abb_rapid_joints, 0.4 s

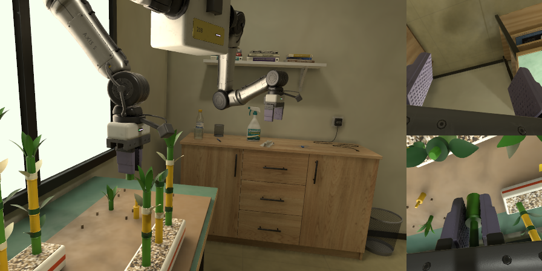R joints 63 85 -118 104 67 -38 12, 267 -531 251, 0 0 -100, 32 -95 0, 17. L joints -16 14 -3 133 14 -115 13, 273 263 309, 0 0 -100, 0 -100 0, 94. Torso joints 652. Base. Camera 758 -923 441, -58 79 -18, 80 60 4
T_ROB_R: MoveAbsJ [62.8,84.6,-118.3,103.8,67.3,-37.8,12.3], vmax, fine, tool0;
T_ROB_R: g_MoveTo 17.0;
T_ROB_L: MoveAbsJ [-15.7,14.3,-2.9,132.5,14.3,-114.9,12.9], vmax, fine, tool0;
T_ROB_L: g_MoveTo 94.0;
Set_torso [652.3];
Set_base [0.0,0.0,0.0];

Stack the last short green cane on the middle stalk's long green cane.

T_ROB_R: MoveAbsJ [66.9,82.2,-113.8,108.3,67.8,-47.5,8.0], vmax, fine, tool0;
T_ROB_R: g_MoveTo 0.0;
T_ROB_L: MoveAbsJ [-15.8,14.3,-2.9,132.6,14.2,-115.0,12.9], vmax, fine, tool0;
